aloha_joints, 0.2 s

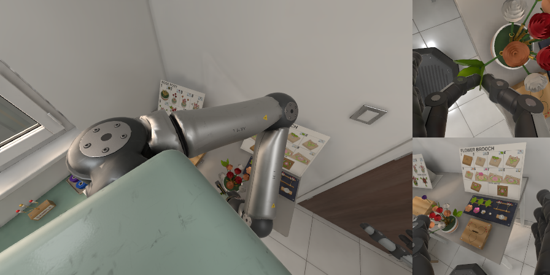R joints -10 48 26 131 -67 4 168, 475 -237 442, 55 71 -44, 68 -69 -25, 126, tips 0 -75 145, 23 74 147, 0 74 147, -23 74 147. L joints 88 -12 -138 125 -76 -24 40, 291 131 175, 25 33 -91, 96 -20 19, 0, tips 0 9 144, 23 -77 145, 0 -7 146, -23 -87 141. Torso joints 926. Base. Head 49 52. Camera 103 54 866, 40 47 -79, 76 -65 0
[1.539, -0.208, -2.404, 2.181, -1.330, -0.417, 0.699, 0.00, 0.000, 0.009, 0.144, 0.023, -0.077, 0.145, 0.000, -0.007, 0.146, -0.023, -0.087, 0.141, -0.179, 0.846, 0.453, 2.290, -1.173, 0.068, 2.935, 1.00, 0.000, -0.075, 0.145, 0.023, 0.074, 0.147, 0.000, 0.074, 0.147, -0.023, 0.074, 0.147, 0.926, 0.000, 0.000, 0.000, 0.857, 0.908]

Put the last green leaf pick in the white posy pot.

[1.539, -0.203, -2.403, 2.171, -1.326, -0.410, 0.687, 0.00, 0.000, 0.000, 0.140, 0.023, -0.077, 0.146, 0.000, 0.008, 0.138, -0.023, -0.089, 0.140, -0.179, 0.846, 0.453, 2.289, -1.173, 0.068, 2.935, 1.00, 0.000, -0.075, 0.145, 0.023, 0.074, 0.147, 0.000, 0.074, 0.147, -0.023, 0.074, 0.147, 0.926, 0.000, 0.000, 0.000, 0.855, 0.906]
